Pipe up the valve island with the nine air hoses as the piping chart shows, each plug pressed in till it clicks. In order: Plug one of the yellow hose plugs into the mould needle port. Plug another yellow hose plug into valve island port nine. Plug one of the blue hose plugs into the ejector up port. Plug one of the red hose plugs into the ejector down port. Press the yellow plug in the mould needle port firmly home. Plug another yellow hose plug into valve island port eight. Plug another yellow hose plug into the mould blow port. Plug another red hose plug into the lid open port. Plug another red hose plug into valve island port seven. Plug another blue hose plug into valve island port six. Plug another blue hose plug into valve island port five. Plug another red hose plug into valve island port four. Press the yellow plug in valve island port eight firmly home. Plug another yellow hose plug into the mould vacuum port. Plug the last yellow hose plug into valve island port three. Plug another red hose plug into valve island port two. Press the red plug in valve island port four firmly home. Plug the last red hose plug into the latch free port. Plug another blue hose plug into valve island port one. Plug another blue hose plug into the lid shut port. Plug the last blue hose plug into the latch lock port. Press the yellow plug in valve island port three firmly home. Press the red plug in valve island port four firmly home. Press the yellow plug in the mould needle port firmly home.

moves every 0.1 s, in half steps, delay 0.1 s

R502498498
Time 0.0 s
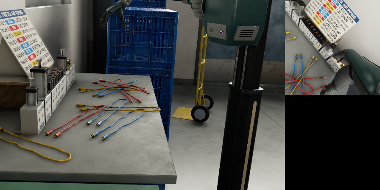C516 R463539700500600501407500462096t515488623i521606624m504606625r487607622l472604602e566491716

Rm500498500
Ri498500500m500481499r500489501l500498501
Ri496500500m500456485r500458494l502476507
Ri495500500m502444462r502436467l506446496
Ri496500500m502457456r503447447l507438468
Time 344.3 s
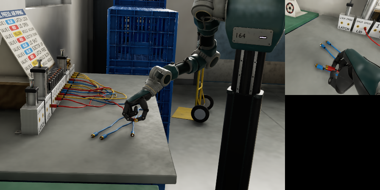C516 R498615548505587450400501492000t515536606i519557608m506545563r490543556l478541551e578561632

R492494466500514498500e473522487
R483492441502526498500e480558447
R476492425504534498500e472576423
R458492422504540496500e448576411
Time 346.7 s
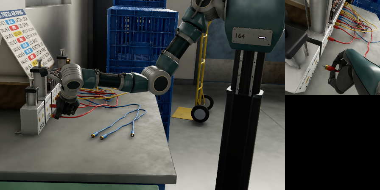C516 R423613544466594491502510599000t516536606i519557608m506545563r490543556l478541551e516573556

hold
hold
hold
Rt508527480
R504498502
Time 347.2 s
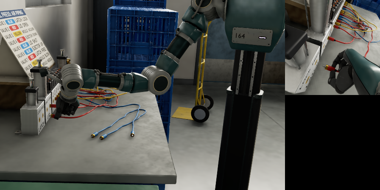C516 R423613544466593491502511599000t516536606i519557608m506545563r490543556l478541551e516573556

R504498504
hold
hold
hold
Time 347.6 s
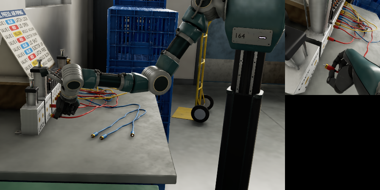C516 R424613545466593491502511599000t519536606i519557608m506545563r490543556l478541551e516573557

hold
hold
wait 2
Rt504527481i506475480
hold
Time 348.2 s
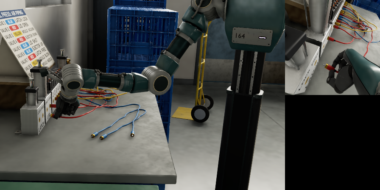C516 R423613545466593491502511599000t519536606i519557608m506545563r490543556l478541551e516573557

R502496500502496498500
R500496502500490492500
R500494502501486486500
R500494502501484486500
R500496500500488490500
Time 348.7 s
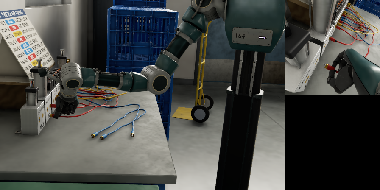C516 R423613545471595489497510599000t519536606i518557608m506545563r490543556l478541551e515573557

hold
R502498502500498498500
hold
hold
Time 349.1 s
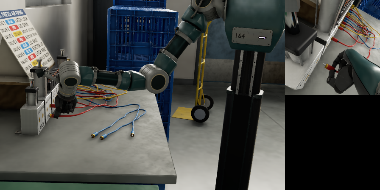C516 R423613545476596488492510599000t519536606i518557608m506545563r490543556l478541551e514572558

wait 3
R502496500
R494496500
R486496499500498502500
R482496499t503526482i506475479
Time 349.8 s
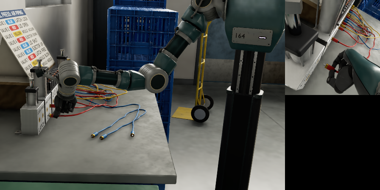C516 R423613545476596488492510599000t519536606i518557608m506545563r490543556l478541551e514572558

R484496499
R486496499498500500500
R488496499
R490498500
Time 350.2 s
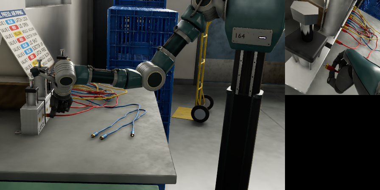C516 R419612544476596488491511599000t518536606i519558608m506545563r490543556l478541551e511570557

R492496500
R492496498
hold
hold
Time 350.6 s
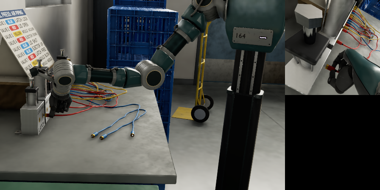C516 R418612544476596488491511599000t517537605i518558608m506545563r490543556l478541551e510568556

hold
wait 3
R500496498
R508496498
R516496499
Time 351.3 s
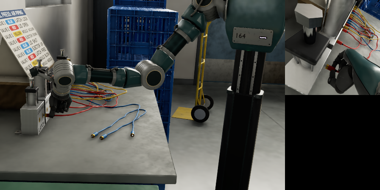C516 R418612544476596487491511599000t517537605i518558608m506545563r490543556l478541551e510569556

R524496501
R524496503
R520496503
hold
